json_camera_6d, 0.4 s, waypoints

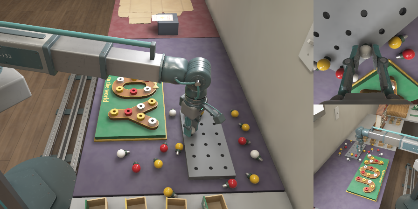R 115 82 861, 0 73 69, -69 50 -53, 24. Base. Camera 1457, 0 -73 -69
{"arm": {"position": [0.115, 0.082, 0.861], "rotation": [0.725, 0.471, -0.502, -0.688, 0.499, -0.526], "gripper": 0.024}, "base": [0.000, 0.000, 0.000]}

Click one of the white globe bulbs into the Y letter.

{"arm": {"position": [0.083, 0.041, 0.835], "rotation": [0.726, 0.471, -0.502, -0.688, 0.499, -0.526], "gripper": 0.000}, "base": [0.000, 0.000, 0.000]}
